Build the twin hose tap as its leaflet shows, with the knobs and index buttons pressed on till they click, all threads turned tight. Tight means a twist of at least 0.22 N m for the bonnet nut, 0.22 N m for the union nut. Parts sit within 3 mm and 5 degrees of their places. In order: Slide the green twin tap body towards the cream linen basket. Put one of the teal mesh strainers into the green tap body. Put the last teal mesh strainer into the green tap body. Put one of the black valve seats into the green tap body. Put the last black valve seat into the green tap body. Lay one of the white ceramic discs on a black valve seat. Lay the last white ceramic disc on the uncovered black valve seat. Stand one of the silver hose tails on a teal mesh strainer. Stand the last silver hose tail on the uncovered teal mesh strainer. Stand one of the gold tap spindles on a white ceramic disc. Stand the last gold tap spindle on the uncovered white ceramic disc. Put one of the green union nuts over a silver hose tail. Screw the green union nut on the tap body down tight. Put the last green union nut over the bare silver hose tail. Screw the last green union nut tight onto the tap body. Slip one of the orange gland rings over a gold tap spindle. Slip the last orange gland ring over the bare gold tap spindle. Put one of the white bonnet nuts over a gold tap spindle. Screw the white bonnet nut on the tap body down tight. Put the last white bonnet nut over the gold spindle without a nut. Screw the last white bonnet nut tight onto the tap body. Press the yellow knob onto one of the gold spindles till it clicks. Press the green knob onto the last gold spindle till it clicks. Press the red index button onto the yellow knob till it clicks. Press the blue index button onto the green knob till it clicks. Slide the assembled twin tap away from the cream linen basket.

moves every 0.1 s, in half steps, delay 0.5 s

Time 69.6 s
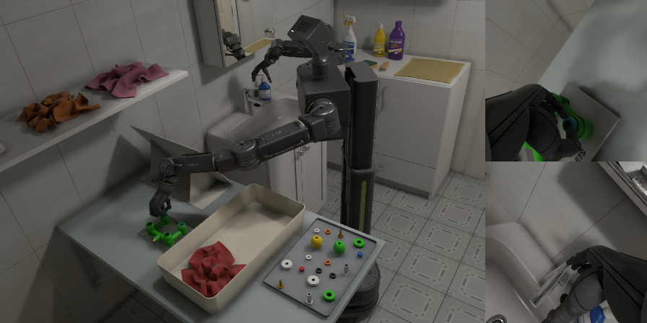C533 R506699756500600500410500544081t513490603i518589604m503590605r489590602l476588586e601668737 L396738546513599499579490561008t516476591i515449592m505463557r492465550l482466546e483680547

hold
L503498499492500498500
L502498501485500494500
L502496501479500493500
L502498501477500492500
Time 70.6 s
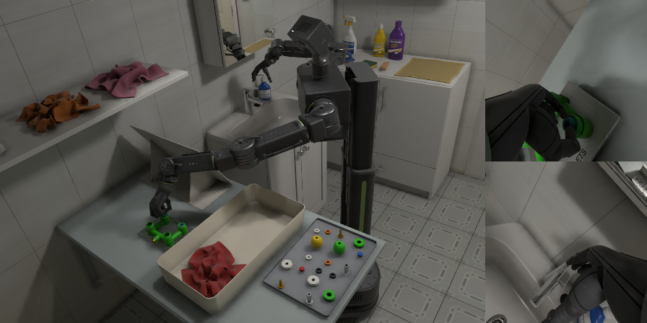C533 R506699756500600500410500544081t513490603i518589604m503590605r489590602l476588586e601668737 L396739546515599493579492561007t515476591i515448592m505463557r492465551l482466546e482680552

hold
hold
Lt500499499i500502499
Lt500501500i500500501
Li500499500
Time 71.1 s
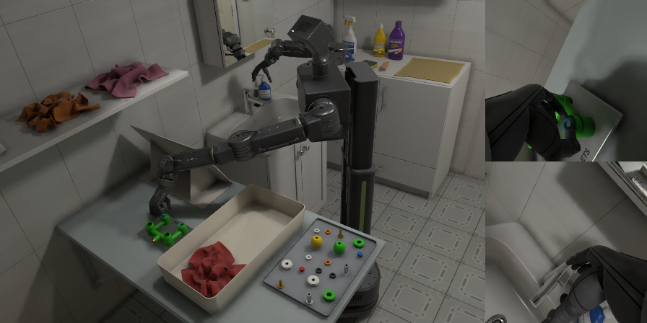C533 R506699756500600500410500544081t513490603i518589604m503590605r489590602l476588586e601668737 L396739546520596479579497561007t515476591i515448592m505463557r492465551l482466546e481681564

Lt500502500i500498500
Lt500502500i500497500
Lt500501500
Lt500499500
Li500498500m500500502r500500501l500500501
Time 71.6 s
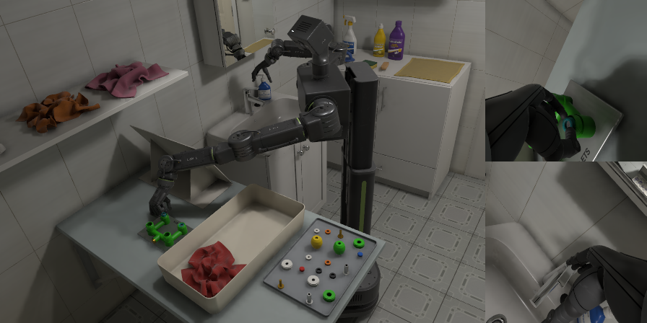C533 R506699756500600500410500544081t513490603i518589604m503590605r489590602l476588586e601668737 L396739546520596478579498561008t515477591i515448592m505463557r492465551l482466546e481681564

Lm500500503r500500502l500501502
Lm500500504l500501502
Lr500500502l500501502
Lm500500502
Lr500500502l500500502
hold
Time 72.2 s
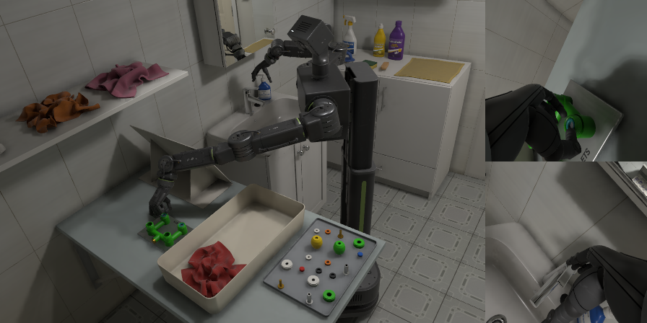C533 R506699756500600500410500544081t513490603i518589604m503590605r489590602l476588586e601668737 L396739546520596478579498561011t515477591i515445592m505463558r492465552l482466546e481681564

L504492497500498500500t499504500i499497500
L507480495r500501501
L512468486502494501500
L524458470505488503500t500501500
L536452451508480507500e517466391
L549446436509472509500e524456383
L560444421509466509500e533446386
L568442410509462509500e542434391
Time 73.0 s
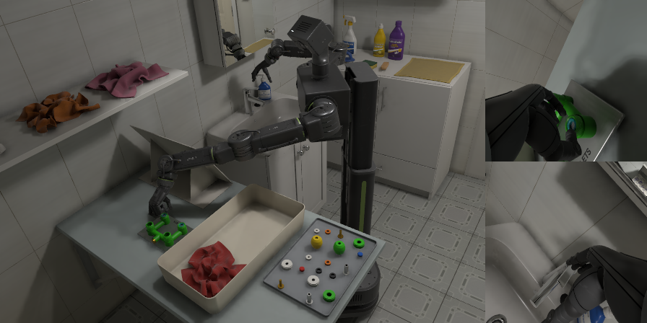C533 R506699756500600500410500544081t513490603i518589604m503590605r489590602l476588586e601668737 L396738546520595478578497562014t514480591i514442592m505464562r492466555l482467550e481680564

Re499498502 L574444404510460510500e548424401
L578450399510458510500e555422409
L572468407509462509500e550442427
L560490424507468508500e541458447
L541508447504476505500e525480471
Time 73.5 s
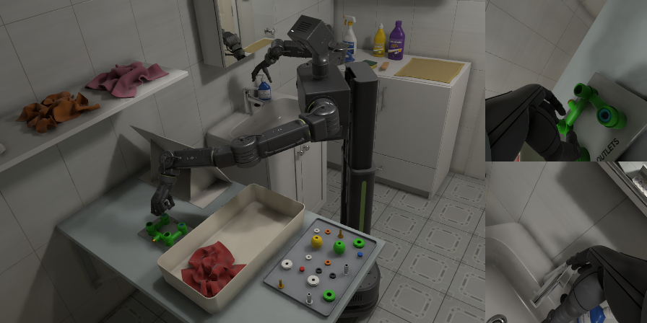C533 R506699756500600500410500544081t513490603i518589604m503590605r489590602l476588586e601668737 L403728537518597485569499573016t514481591i514441592m505464562r492466556l482467550e485673541

L523510471
hold
hold
hold
hold
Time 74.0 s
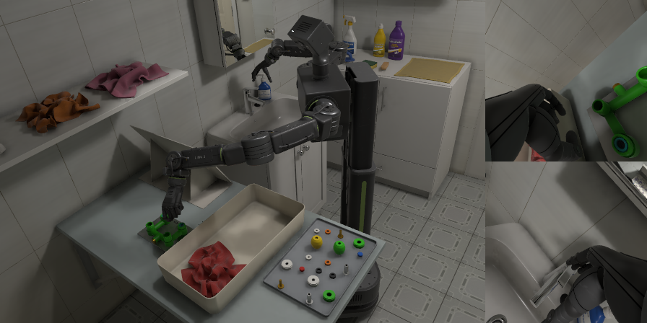C533 R506699756500600500410500544081t513490603i518589604m503590605r489590602l476588586e601667737 L417720518512599494547499588016t514481591i514441592m505464562r492466556l482467550e495659523

B497499504
B487496516
B473492532
B461487547
L513490501501500503500 B452484559
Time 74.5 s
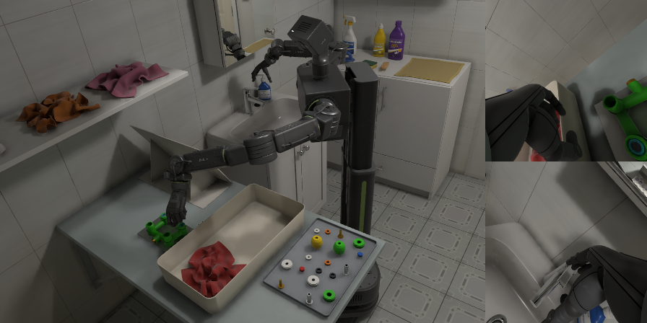C533 R506699756500600500410500544081t513490603i518589604m503590605r489590602l476588586e601667737 L420721515512599496542499591016t514481591i514441592m505464562r492466556l482467550e497658521

B446482566
B445481568
B448482564
B455485556
B465488544
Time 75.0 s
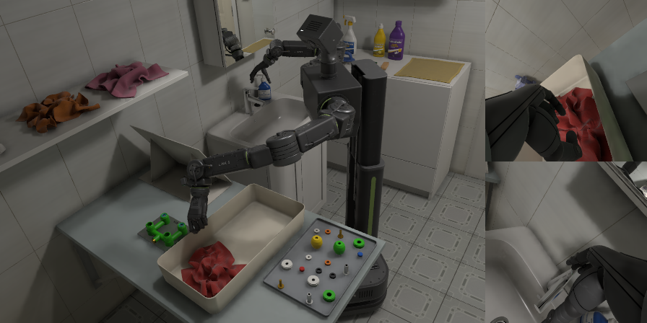C533 R504699752500600500406500534081t513490603i518589604m503590605r489590602l476588586e602667742 L444721503513599498532498595016t514481591i514441592m505464562r492466556l482467550e516658517

B477493528
B490497512
hold
hold
hold
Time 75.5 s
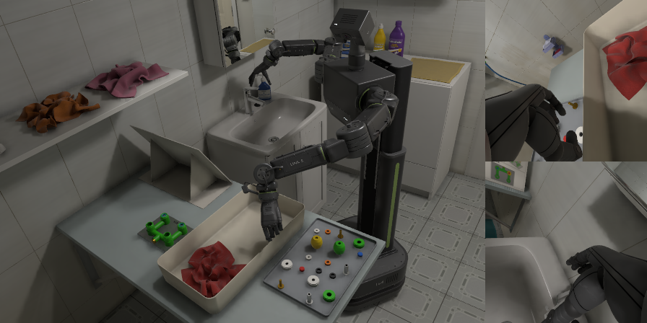C533 R503699744500600499401500511081t513490603i518589604m503590605r489590602l476588586e598667756 L502721487512599500509498600016t514481591i514441592m505464562r492466556l482467550e568658518

hold
hold
hold
hold
L503502497
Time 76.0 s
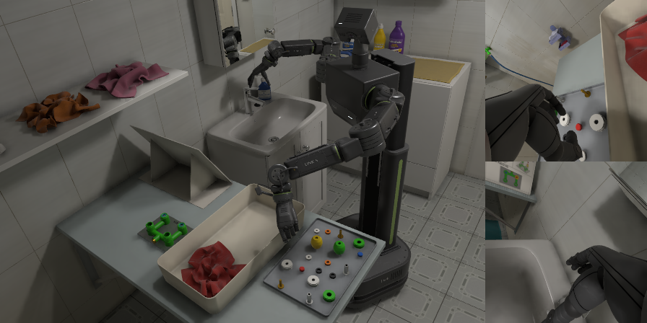C533 R502699742500600500400500508081t513490603i518589604m503590605r489590602l476588586e597667759 L509722486512599501506498600016t514481591i514441592m505464562r492466556l482467550e580658520

L514508491500496503500e507496496
L528518484500490503500e513496494
L548532473499484506500e528500487
L560544463499480508500e536510481
L571554457498476510500
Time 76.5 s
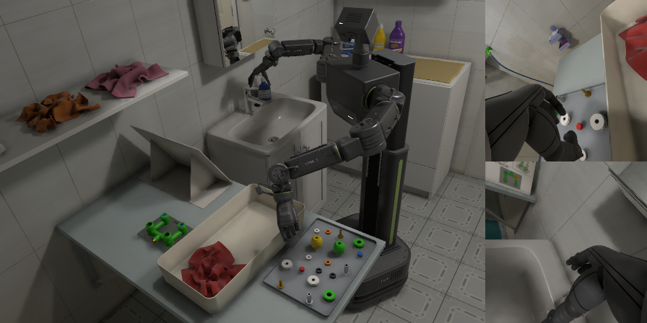C533 R502699742500600500400500508081t513490603i518589604m503590605r489590602l476588586e598667759 L510721486512599501506498600016t514481591i514441592m505464562r492466556l482467550e580658520

L575558453498474510500
L572560456498474510500
L565558462499478508500
L551552471498480507500
L541548477497484505500
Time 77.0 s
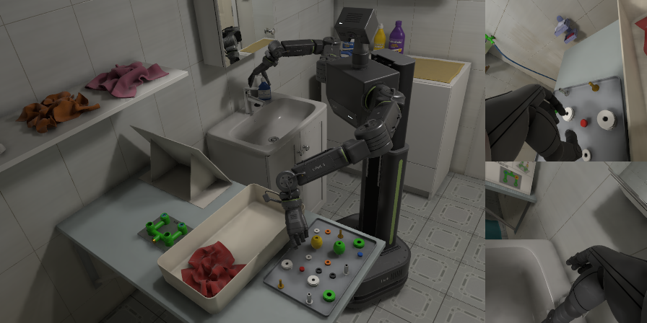C533 R502699742500600500400500508081t513490603i518589604m503590605r489590602l476588586e598667759 L517727481508600501496499600016t514481591i514441592m505464562r492466556l482467550e584658518

L527542485498488504500
L518534490498490504500
L510522497
hold
hold
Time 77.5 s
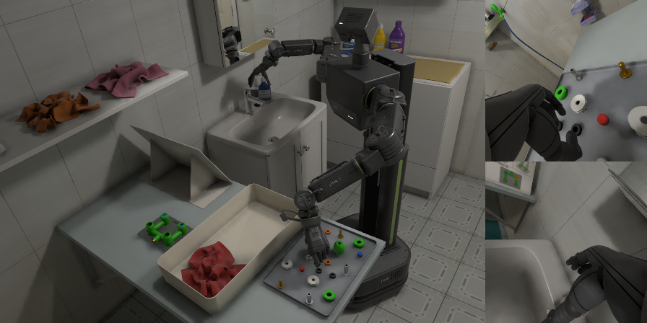C533 R502699742500600500400500508081t513490603i518589604m503590605r489590602l476588586e598667759 L530739473502600501480500598016t514481591i514441592m505464562r492466556l482467550e592664514

hold
hold
L503508500
L504516502
L504522502
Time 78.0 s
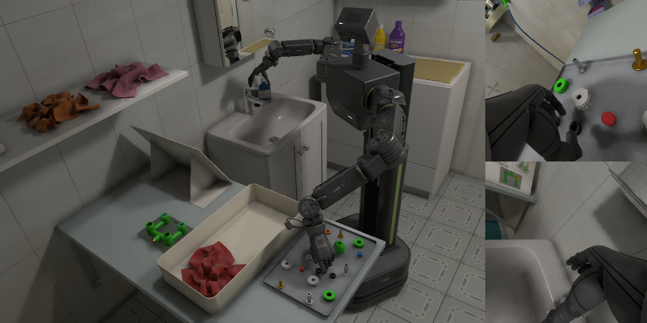C533 R502699742500600500400500508081t513490603i518589604m503590605r489590602l476588586e598667759 L533745471500600500474500597016t514481591i514441592m505464562r492466556l482467550e593667513

L503520500
L500516500
L500512500
hold
hold
hold
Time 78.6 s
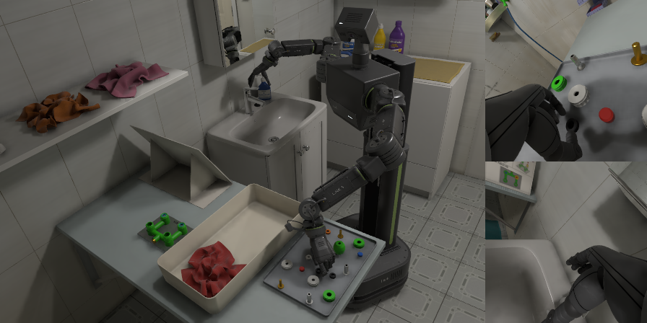C533 R502699742500600500400500508081t513490603i518589604m503590605r489590602l476588586e598667759 L533748471500600500474500597016t514481591i514441592m505464562r492466556l482467550e592668514

Lt500497500i500503500
L503498500t501495500i501505500
Li501505500
Lt500497500i501505500
Lt500498500i501505500
Lt499502499i500502499
Lt500500498i500502498m500500498r500500498l501500499
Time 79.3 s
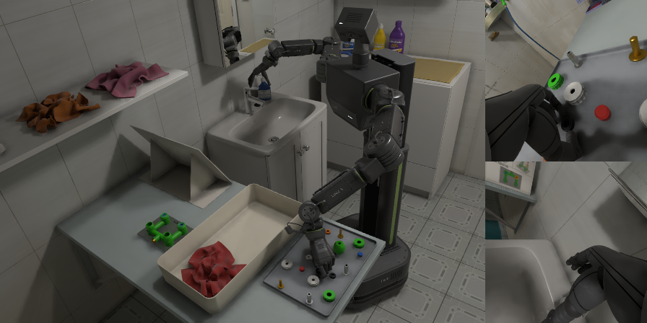C533 R502699742500600500400500508081t513490603i518589604m503590605r489590602l476588586e598667759 L533750471500600500474500597015t514480591i514442592m505464562r492466556l482467550e591670514

Lt500499498m500500497l501500498
Lt500496499i500503499r500500497
L501490502m500500497l500500498
L501480502r500500498
L500466503502502499500m500500498r500500498l500499498
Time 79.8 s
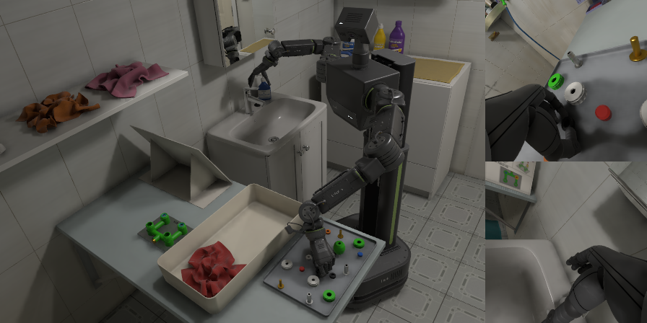C533 R502699742500600500400500508081t513490603i518589604m503590605r489590602l476588586e598667759 L533750471500600500474500597009t514477591i515448592m505464562r492466556l482467550e591669514

L495456504502504499500i501504499
L486448509502510499500i500503499r500499499
L475442513501520502500
L463438521501528502500
L449436529501534502500
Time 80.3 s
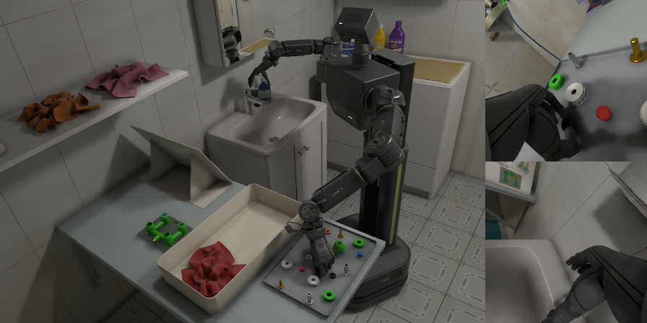C533 R502699742500600500400500508081t513490603i518589604m503590605r489590602l476588586e598667759 L533749471500600500474500597008t514476590i515448592m505463558r492466552l482467547e592669514

L433436538503538500500e481470508
L422440544503540500500e469470513
L412442547503542500500
L409448550503544500500
L406454552503544500500
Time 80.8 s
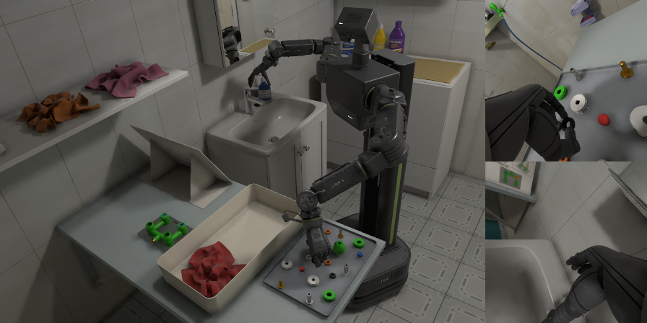C533 R502699742500600500400500508081t513490603i518589604m503590605r489590602l476588586e598667759 L529738473500600501484499599007t514476590i515448592m505463557r492466551l482466546e594664513

L404456554503544500500
L404464554503544500500
L408472553503542500500
L422490544503536500500
L440506534501528502500
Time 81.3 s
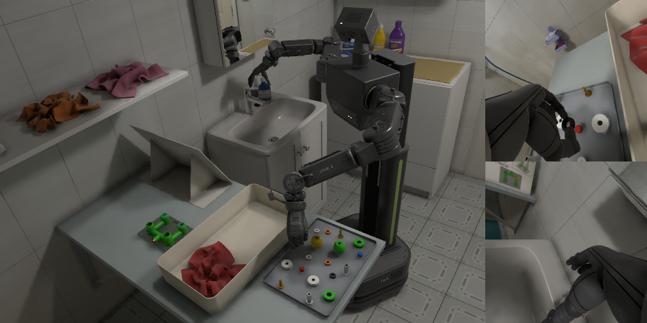C533 R502699742500600500400500508081t513490603i518589604m503590605r489590602l476588586e598667759 L513726482501600503513497599007t514476590i515448592m505463557r492466551l482466546e588659516

L465510521501518502500
L485508510t501498499i501504498r499499499
hold
Lt501499499i501503498
Li500503499
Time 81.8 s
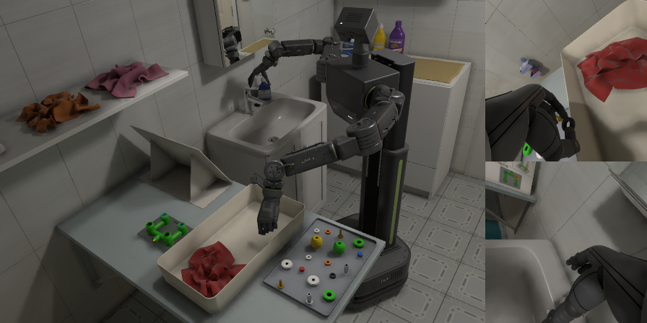C533 R502699742500600500400500508081t513490603i518589604m503590605r489590602l476588586e598667759 L493719493503600504543495590007t514476590i515448592m505463557r492466551l482466546e576659522

Lt499498499
Lr500500501 B503501497
B512505490
B524510479
B535514469
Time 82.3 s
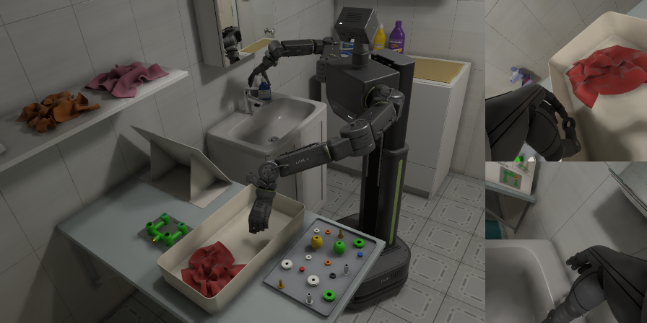C533 R502699742500600500400500508081t513490603i518589604m503590605r489590602l476588586e598667759 L488720496503600505550495587008t515476591i515448592m505463557r491465550l482466546e573660524

B545517461
B551519455
L499502499 B554519452
B553519453
B549518456
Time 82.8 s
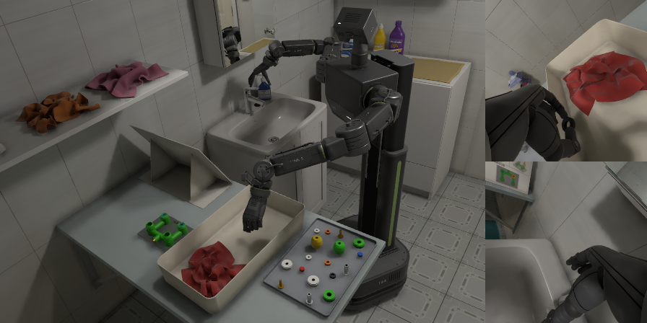C533 R503699743500600499401500511081t513490603i518589604m503590605r489590602l476588586e597667756 L481719497502600504552495585007t515476591i515448592m505463557r491465551l482466546e565660521

B542516462
B533512471
B521508482
hold
hold
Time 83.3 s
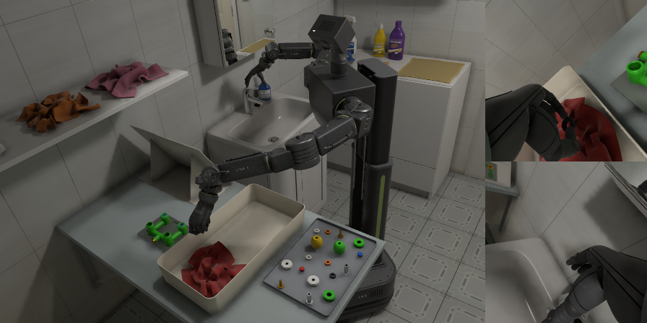C533 R497699741500600500404500527081t513490603i518589604m503590605r489590602l476588586e594667740 L436721502504600504565494575007t515476591i515448592m505463557r491465551l482466546e525660513

hold
hold
hold
hold
hold
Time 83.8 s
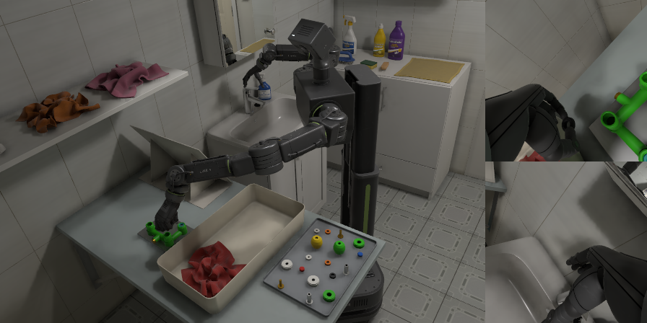C533 R494699741500600500407500536081t513490603i518589604m503590605r489590602l476588586e592667730 L411721508504600504572494569007t515476591i515448592m505463557r491465551l482466546e502660511

hold
hold
hold
hold
L500502500
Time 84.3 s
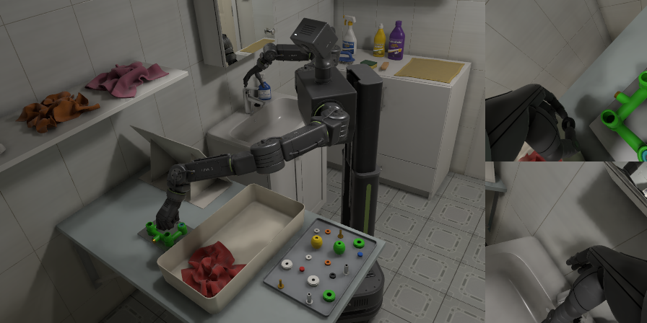C533 R495699741500600500407500535081t513490603i518589604m503590605r489590602l476588586e591667731 L412721509504600504572494569007t515476591i515448592m505463557r491465551l482466546e502660512

L494510508500504500500
L486522517500510500500
L475536526500516500500
L469546532500520500500
L469550532500520500500
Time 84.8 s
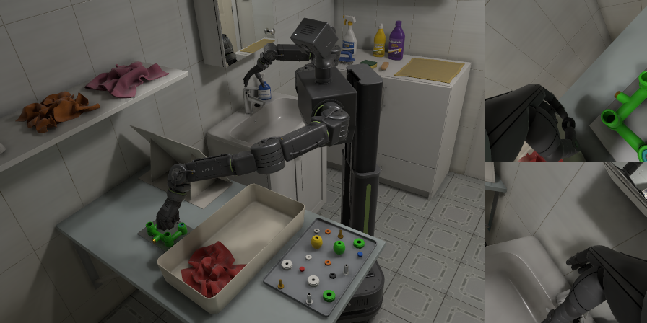C533 R495699741500600500407500536081t513490603i518589604m503590605r489590602l476588586e591667731 L412721509504600504572495569007t515476591i515448592m505463557r491465551l482466546e502660511

L474546528502518501500
L481538521502514501500
L488532514501512503500
L496520507
hold
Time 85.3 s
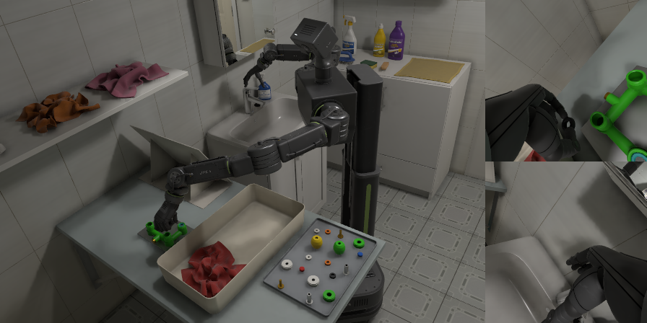C533 R495699741500600500407500536081t513490603i518589604m503590605r489590602l476588586e591667731 L408726512505600503577494563007t515476591i515448592m505463557r491465551l482466546e498664516

hold
L503500499500500500500
hold
hold
L503504499487500501500
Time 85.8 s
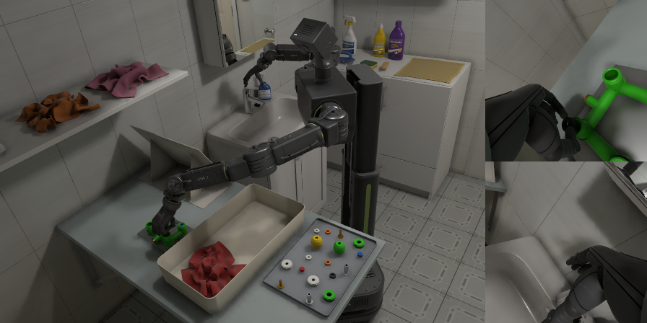C533 R495699741500600500407500536081t513490603i518589604m503590605r489590602l476588586e592667731 L404734517505600504583494555007t515476591i515448592m505463557r491465551l482466546e495670521

L503508499477500502500
L503510499
L503510499
L503508499496500499500
L503508499
hold
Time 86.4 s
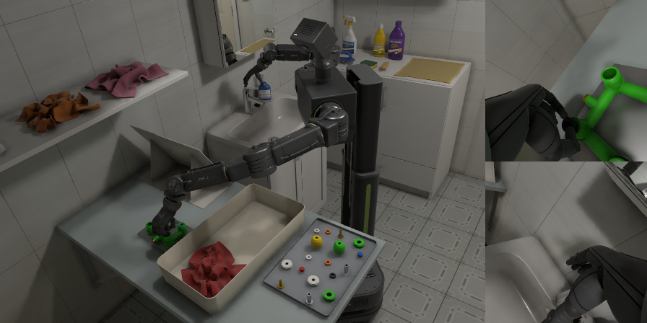C533 R495699741500600500407500536081t513490603i518589604m503590605r489590602l476588586e592667731 L404735517504600500584496555007t515476591i515448592m505463557r491465551l482466546e495670521

hold
hold
hold
Lt500499499i500502499
Lt500499500i500501500
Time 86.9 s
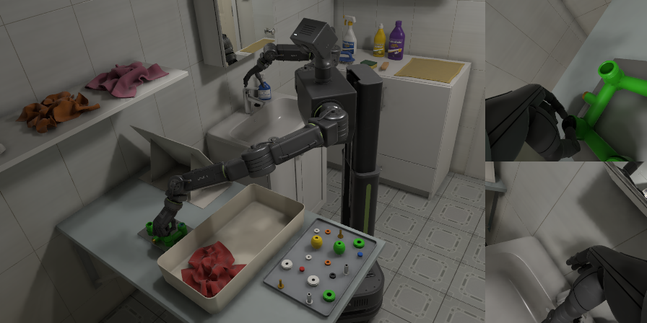C533 R495699741500600500407500536081t513490603i518589604m503590605r489590602l476588586e592667731 L404737517504600493584500555007t515476591i515448592m505463557r491465551l482466546e494671523

Lt500501500i500499500
Lt500502500
Lt500502500i500497500
Lt500503500
Lt500501500i500497500
Li499497501
L502498497
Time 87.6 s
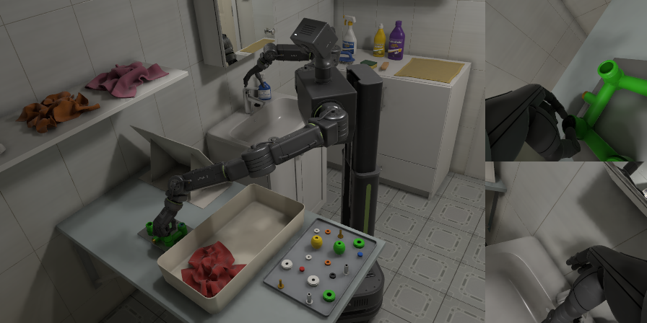C533 R495699741500600500407500536081t513490603i518589604m503590605r489590602l476588586e591667731 L404737517504600493584500555008t515477591i515448592m505463557r491465551l482466546e494671523

L502490497503500502500m500500502r500500501l500500501
L504482493507500504500i500499500m500500504r500500502l500501502
L506478484508500506500t500499500i500500499m500500504
L506480473508500506500m500500503r500500502l501501502
L506486466508500506500m500500502e512490479
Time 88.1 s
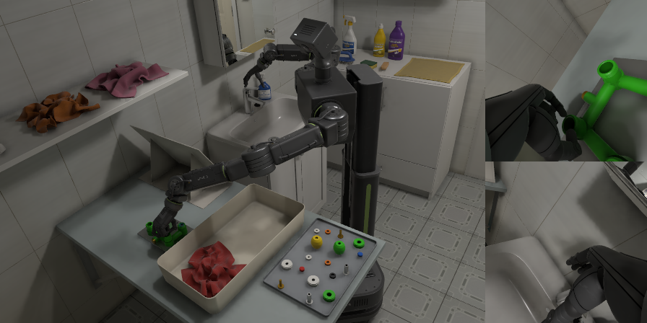C533 R495699741500600500407500536081t513490603i518589604m503590605r489590602l476588586e591667731 L404737517504600493584500555012t515479591i514444592m505463557r491465551l482466546e494671523

L506490466508500506500l500500502
L505494475r500500501
L505498486
Lr500501501
hold
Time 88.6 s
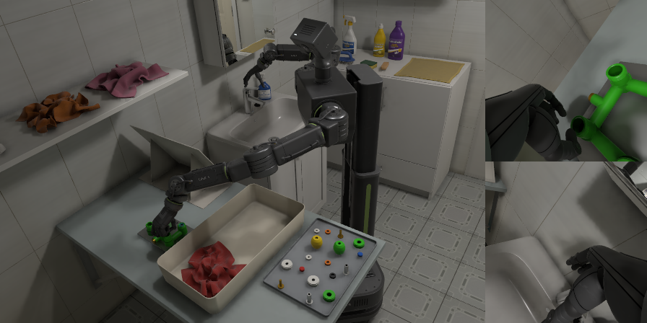C533 R495699741500600500407500536081t513490603i518589604m503590605r489590602l476588586e592667731 L404734514502600497584500555012t515478591i514443591m505464561r491465553l482468548e496670520

hold
L512490496500502500500t499503500i499497500
L521482495500504500500
L533468491500506500500i500498500
L544460489500508500500
L553450485501510498500
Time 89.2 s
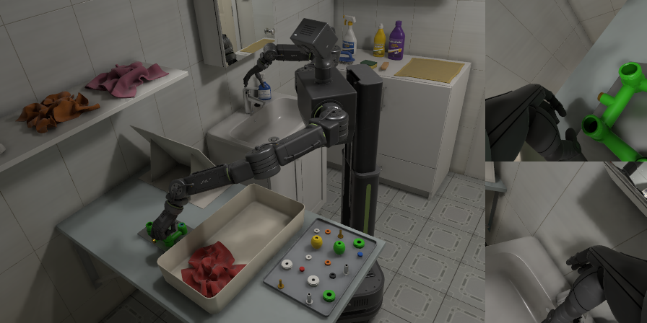C533 R495699741500600500407500536081t513490603i518589604m503590605r489590602l476588586e591667731 L405734510500600500584500555011t515478591i514443591m505464562r491466555l482467550e498669517

L562444484501512498500
L563452482501510498500
L556468485501510498500
L538484490
L521494495
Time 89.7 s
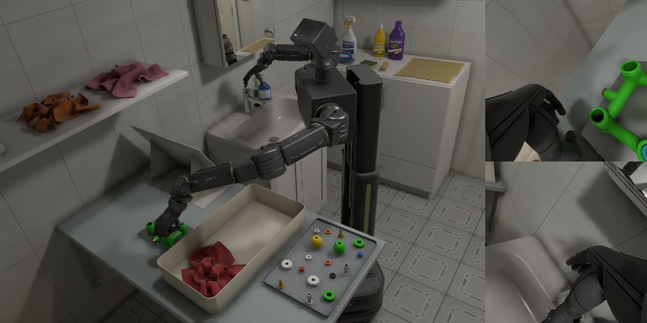C533 R495699741500600500407500536081t513490603i518589604m503590605r489590602l476588586e592667731 L410728509499600500586501552016t514480591i514441591m505464562r491466555l482467550e502665511

hold
hold
hold
hold
B498500504
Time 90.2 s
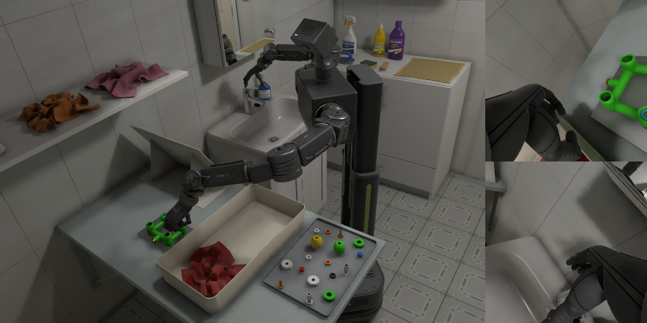C533 R495699741500600500407500536081t513490603i518589604m503590605r489590602l476588586e591667731 L421721506500600500589500546016t514481591i514441591m505464562r491466555l482467550e513660500

B494500514
B488499528
L506496499500500503500 B481498543
B475497555
B471496564
B469496570
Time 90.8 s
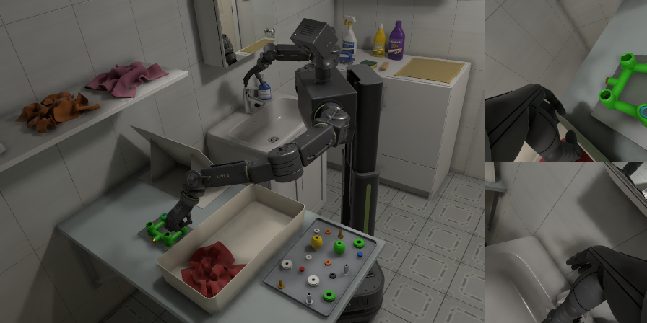C533 R495699741500600500406500535081t513490603i518589604m503590605r489590602l476588586e591667731 L422721505501600500589499546016t514481591i514441591m505464562r491466555l482467550e515660499

B468496573
B468496571
B470496567
B474497559
B479498548
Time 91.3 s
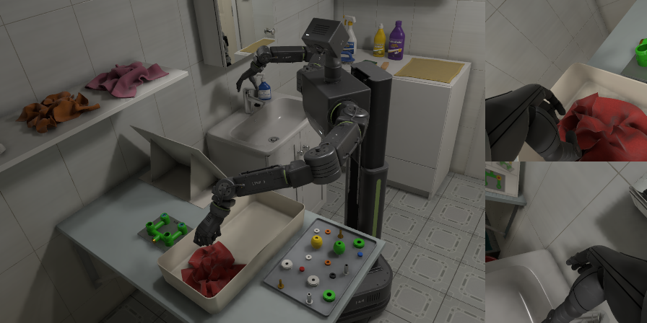C533 R485699728500600500402500519081t513490603i518589604m503590605r489590602l476588586e582667734 L452721484500600500580500560016t514481591i514441591m505464562r491466555l482467550e546660493

B485498535
B491499520
hold
hold
hold
